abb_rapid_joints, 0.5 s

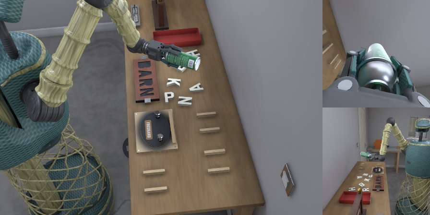R joints 144 -1 19 123 -107 -94 66, 704 -263 319, 51 -86 -1, 1 0 100, 64. Torso joints 657. Camera 6 -1323 1470, 31 56 -77, 85 -53 -4
MoveAbsJ [144.1,-1.2,19.4,123.5,-106.9,-93.7,65.8], vmax, fine, tool0;
g_MoveTo 64.3;
Set_torso [657.3];

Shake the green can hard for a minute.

MoveAbsJ [145.0,-5.4,26.2,125.2,-99.9,-97.6,67.3], vmax, fine, tool0;
g_MoveTo 54.5;
